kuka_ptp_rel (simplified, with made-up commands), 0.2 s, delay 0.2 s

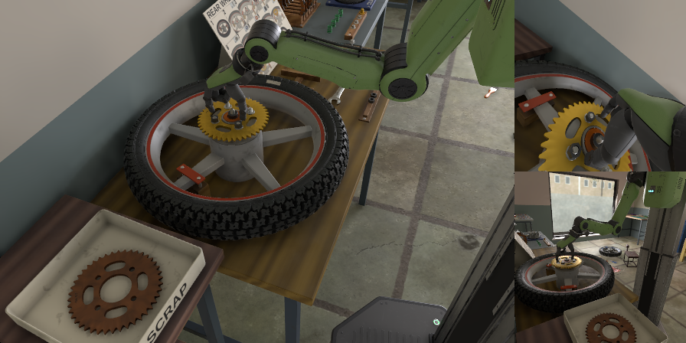R joints 14 10 92 -70 13, 563 -251 176, -1 -4 -100, 97 -23 0, 47, tips 15 5 124, 15 89 125, 6 43 74, -10 40 66. Torso joints 896. Base. Camera 287 535 777, 19 -69 -70, -98 -21 -6

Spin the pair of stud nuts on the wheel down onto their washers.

PTP_REL {A1 0.03, A2 -0.97, A3 -0.03, A4 0.26, A5 0.27}
GRIP(53.8)
